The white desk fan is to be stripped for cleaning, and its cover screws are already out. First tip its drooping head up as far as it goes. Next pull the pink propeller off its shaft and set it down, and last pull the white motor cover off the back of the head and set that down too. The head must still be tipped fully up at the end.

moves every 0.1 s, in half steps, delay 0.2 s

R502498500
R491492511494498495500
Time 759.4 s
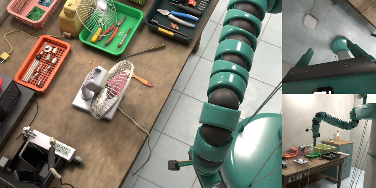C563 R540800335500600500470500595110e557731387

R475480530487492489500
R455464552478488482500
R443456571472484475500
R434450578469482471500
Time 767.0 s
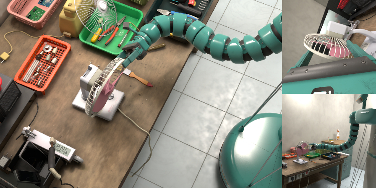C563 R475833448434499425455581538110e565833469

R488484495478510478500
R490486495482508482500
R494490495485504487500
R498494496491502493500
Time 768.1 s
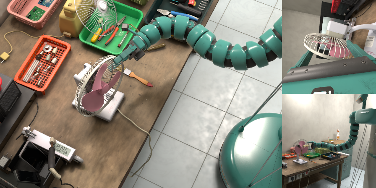C563 R472829446427503431475592530110e565828460

R526500519516500518500
R541500532513500513490
R547502531513504513500
R550504521519510514464
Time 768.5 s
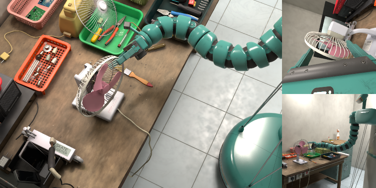C563 R474829448427501432466586538110e567829460

R548510505526520519500
R543514490532526523460
R536518479536530523468
R528518477536532523468
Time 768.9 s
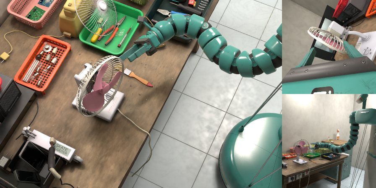C563 R484831453422503438461576552081e574832455

R516518475536534525500
R504516474536534525494
R494514473536534525500
R489512473536532525500
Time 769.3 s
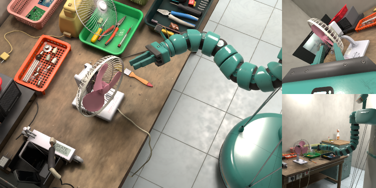C563 R489834450411502455464556574030e589837439

R484512474532528521500
R486510479525524516500
R491504489513514509500
hold
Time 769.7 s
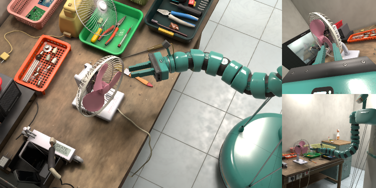C563 R488837444403494475475529592024e598843431

hold
hold
R488498495502502500500
R473498491
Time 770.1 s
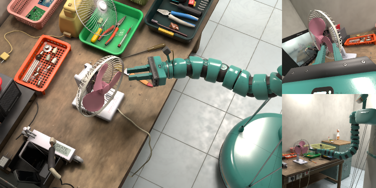C563 R486839443402491483481520596024e600845431

R467496491
R468494495500500500500
R474492496500498500500
R484496495502492500500
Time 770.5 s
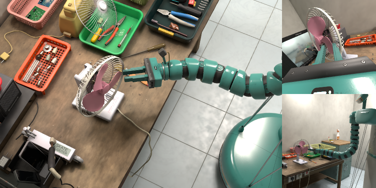C563 R481839441402491483482520596024e596845431

R497498494502480504500
R505498494501470506500
R510498497501464508500
R513496495503460508500
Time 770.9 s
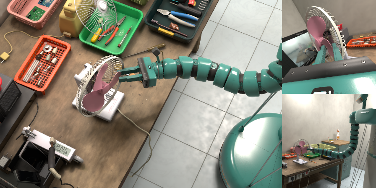C563 R477838441403490479478519596024e591846436

R515496493503460508500
R515496493503462508500
R513496495501474506500
hold
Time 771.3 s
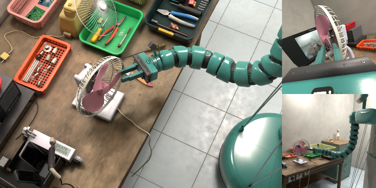C563 R478838440412486455453516587024e586849449

hold
hold
hold
hold
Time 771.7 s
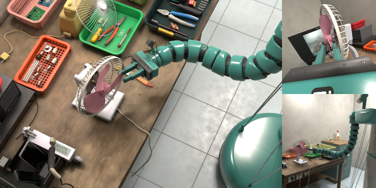C563 R480838439420483443441513579024e583849455

R502498500
hold
R504498500
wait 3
R517500508500508498500
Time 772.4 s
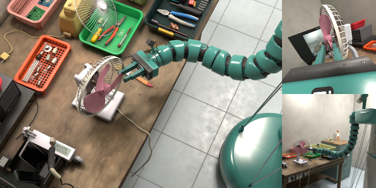C563 R480838439420483443441513579024e583850455

R533500513502516498503
R544484506516522500500
R547468494530524501508
R544448486542526502500
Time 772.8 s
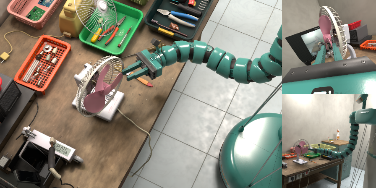C563 R484838441416485448447513584024e587850452

R540444478548526503504
R532444477550526505500
R526452476550526505504
R516462477550528505500
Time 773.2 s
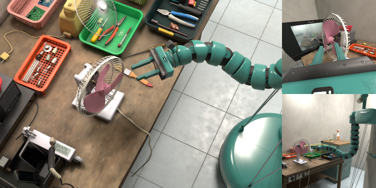C563 R493829438408500462462485591036e600846444

R506472476550528503504
R496482476550526503500
R490490477550526503503e507464424
R480500476550526503500e502462418
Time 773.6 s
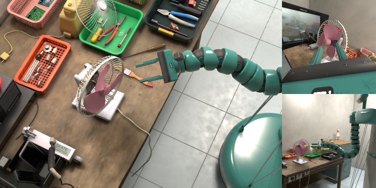C563 R495822433402509482480451585044e606840433

R476506476548524503500e495460421
R484504482532516501500e496482457
R497498492e496506496
Re497518516
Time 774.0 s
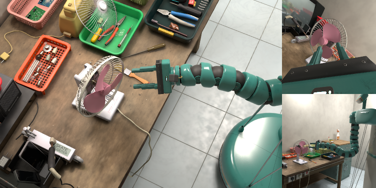C563 R490822429401510502493425566047e606832417

Re496520522
Re494522526
R502498498e494522526
Re493520527
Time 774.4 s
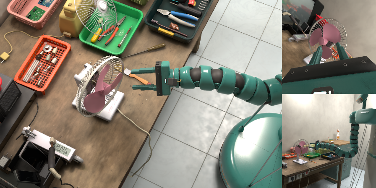C563 R490822428401510504494423564047e606835418

Re493520529
Re491520531
Re491518533
R500498498502500500500e489516531
